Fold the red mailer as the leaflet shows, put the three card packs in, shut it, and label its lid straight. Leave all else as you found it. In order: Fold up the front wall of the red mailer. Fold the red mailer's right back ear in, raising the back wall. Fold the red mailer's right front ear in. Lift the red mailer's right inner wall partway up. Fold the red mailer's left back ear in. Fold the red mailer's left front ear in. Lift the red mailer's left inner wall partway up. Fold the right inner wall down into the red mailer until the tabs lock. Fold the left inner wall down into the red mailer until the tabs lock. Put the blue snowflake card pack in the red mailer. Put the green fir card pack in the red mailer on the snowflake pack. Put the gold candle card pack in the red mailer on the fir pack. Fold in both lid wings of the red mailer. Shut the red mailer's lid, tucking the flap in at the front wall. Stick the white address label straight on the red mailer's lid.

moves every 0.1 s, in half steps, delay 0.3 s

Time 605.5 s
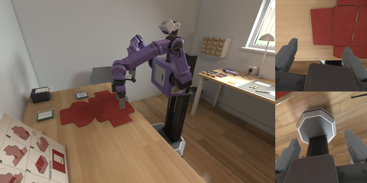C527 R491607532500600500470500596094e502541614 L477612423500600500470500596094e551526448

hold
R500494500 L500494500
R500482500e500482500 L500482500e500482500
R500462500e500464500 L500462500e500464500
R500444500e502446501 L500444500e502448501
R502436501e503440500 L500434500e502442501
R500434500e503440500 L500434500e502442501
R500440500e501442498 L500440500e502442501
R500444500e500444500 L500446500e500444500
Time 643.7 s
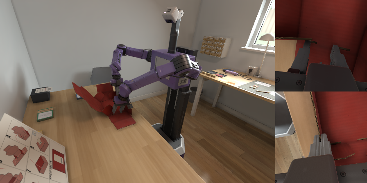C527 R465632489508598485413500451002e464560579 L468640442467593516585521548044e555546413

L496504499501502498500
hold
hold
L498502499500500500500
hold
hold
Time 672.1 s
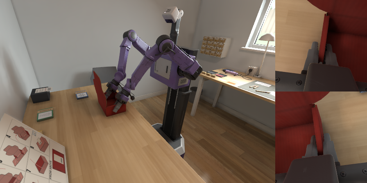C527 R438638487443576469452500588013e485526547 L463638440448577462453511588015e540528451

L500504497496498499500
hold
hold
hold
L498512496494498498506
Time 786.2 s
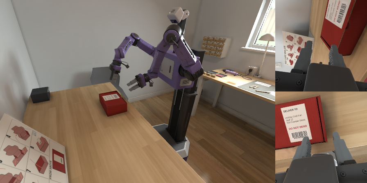C527 R454605493473595486453500588047e493535579 L487608472418536456532593517037e551515460

hold
hold
hold
hold
hold
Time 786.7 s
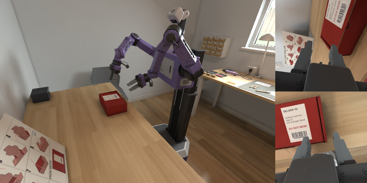C527 R454605493473595486453500588047e493535579 L487608472418536456532593517037e551515460

hold
hold
hold
hold
hold
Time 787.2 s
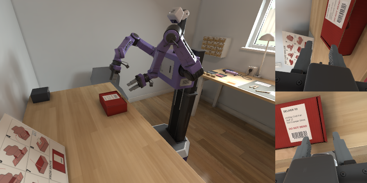C527 R454605493473595486453500588047e493535579 L487608472418536456532593517037e551515460

done
